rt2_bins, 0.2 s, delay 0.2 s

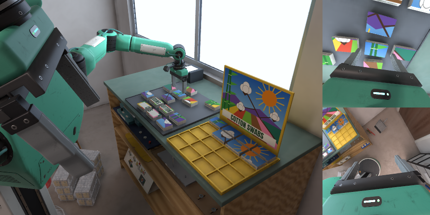R 409 -297 520, 35 19 -92, 30 -95 -8, 110. L 420 724 62, 0 1 -100, -64 77 0, 90. Base. Camera 537 -505 673, -15 84 -51, 99 15 -5

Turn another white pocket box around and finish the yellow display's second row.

0 128 128 128 128 128 128 0 128 129 116 128 128 127 45 128 128 128
